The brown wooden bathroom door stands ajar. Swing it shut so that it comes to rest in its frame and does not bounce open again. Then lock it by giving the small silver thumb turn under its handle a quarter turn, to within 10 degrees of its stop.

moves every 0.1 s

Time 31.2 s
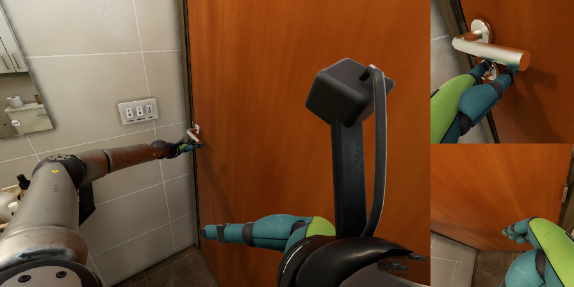C530 R513555289448561559585538536096t515488623i521606624m504606625r487607622l472604602e591493221 L481629439554582516498521402050t569412587i536353592m506342596r477352594l451377583e414570336

Lm494499498
Lm494500498
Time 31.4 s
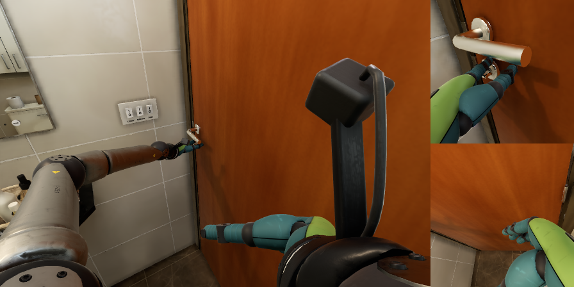C530 R513555289448561559585538536096t515488623i521606624m504606625r487607622l472604602e591493221 L481630439554582517498522403050t569412587i537353591m506341595r477352594l451377583e415571336

Li496501502m494501499
Lm494501499
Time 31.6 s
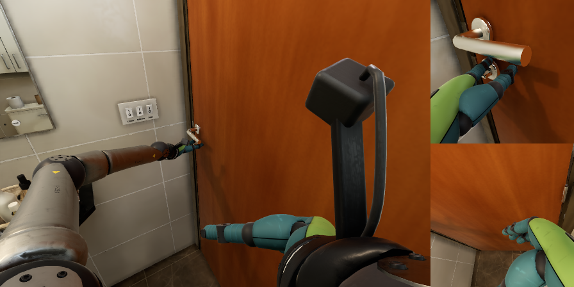C530 R513555289448561559585538536096t515488623i521606624m504606625r487607622l472604602e591493221 L481630439554582518498522403050t569412587i537353591m506341595r477352594l451377583e415571336

L500505499i495502503m495500498
L498500498i495502503m495500497
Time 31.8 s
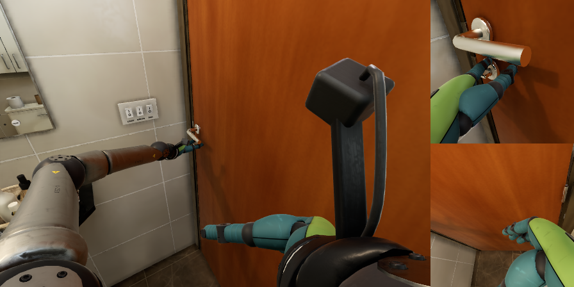C530 R513555289448561559585538536096t515488623i521606624m504606625r487607622l472604602e591493221 L481629439554582517498522403050t569412587i535353592m505341595r477352594l451377583e414571336

L495495496i495502503
L492492492m497500498
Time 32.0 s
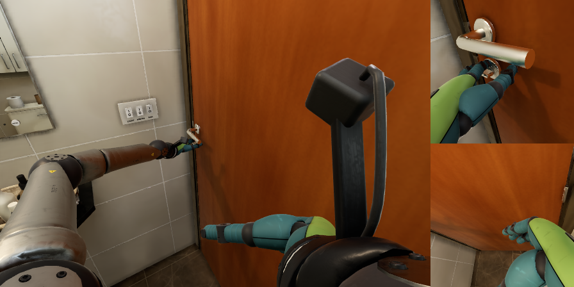C530 R513555289448561559585538536096t515488623i521606624m504606625r487607622l472604602e592493221 L479628437554583516498520402049t569412587i532355594m501341593r477352594l451377583e413570335

L488492486i501500500m500501501
L485495479i502499499m504501504
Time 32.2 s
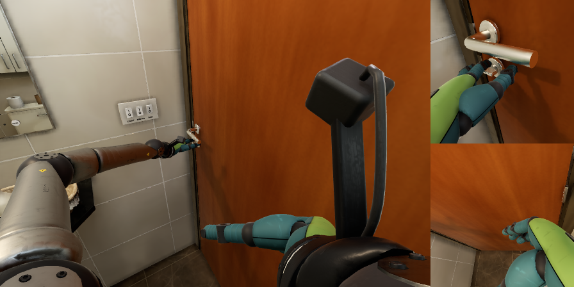C530 R513555289448561559585538536096t515488623i521606624m504606625r487607622l472604602e592493221 L476627434554583515498519402049t569412587i532355594m501341593r477352594l451377583e410568333

L482499474i502499499m504502505
L481501468m503502504
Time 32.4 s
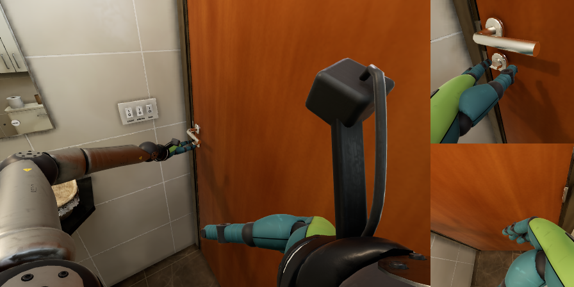C530 R513555289448561559585538536096t515488623i521606624m504606625r487607622l472604602e592493221 L472627428554583515498519402049t569412587i533354593m504342596r477352594l451377583e405564330

L482501463i501500500
L483500460
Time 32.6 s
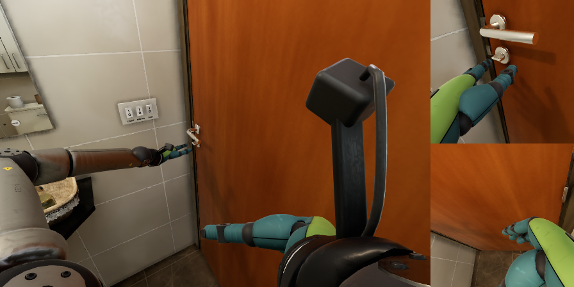C530 R513555289448561559585538536096t515488623i521606624m504606625r487607622l472604602e592493221 L468627419554583515498519402049t569412587i534354593m505343597r477352594l451377583e399560325

L485500461500500500500
L488501469
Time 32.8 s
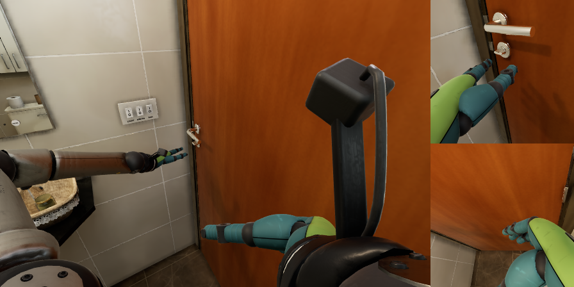C530 R513555289448561559585538536096t515488623i521606624m504606625r487607622l472604602e592493221 L464627411554583515498519402049t569412587i534354593m505343597r477352594l451377583e394555319

L493501480
L497502490
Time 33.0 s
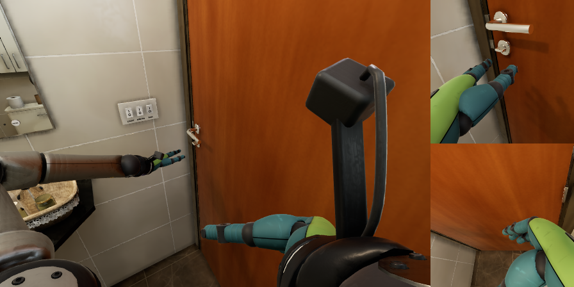C530 R513555289448561559585538536096t515488623i521606624m504606625r487607622l472604602e592493221 L463627408554583515498519402049t569412587i534354593m505343597r477352594l451377583e392554316

hold
L500501499
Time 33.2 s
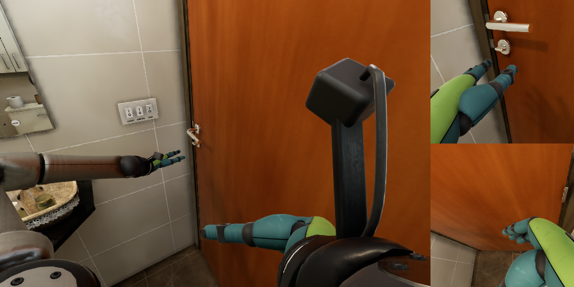C530 R513555289448561559585538536096t515488623i521606624m504606625r487607622l472604602e592493221 L463627407554583515498519402049t569412587i534354593m505343597r477352594l451377583e391554316

hold
hold
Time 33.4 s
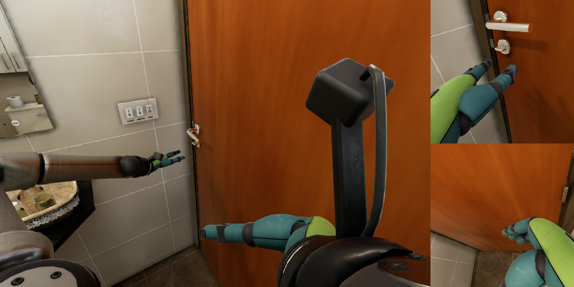C530 R513555289448561559585538536096t515488623i521606624m504606625r487607622l472604602e591493221 L463627407554583515498519402049t569412587i534354593m505343597r477352594l451377583e391554315

hold
hold
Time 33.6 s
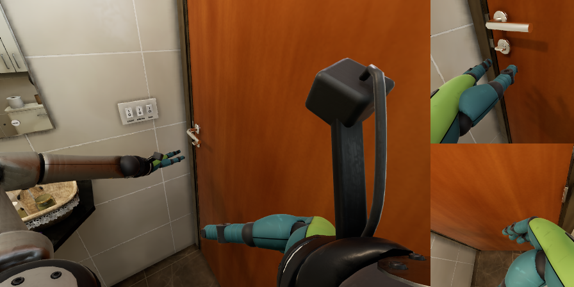C530 R513555289448561559585538536096t515488623i521606624m504606625r487607622l472604602e591493221 L463627407554583515498519402049t569412587i534354593m505343597r477352594l451377583e391554315

hold
hold
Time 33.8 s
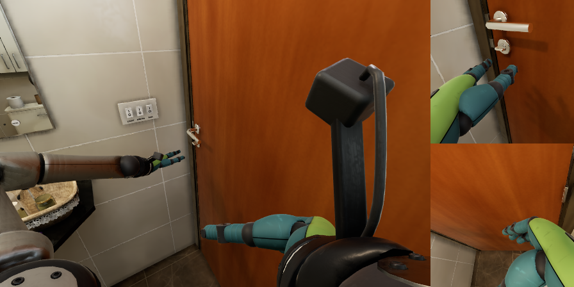C530 R513555289448561559585538536096t515488623i521606624m504606625r487607622l472604602e591493221 L463627407554583515498519402049t569412587i534354593m505343597r477352594l451377583e391554316

done
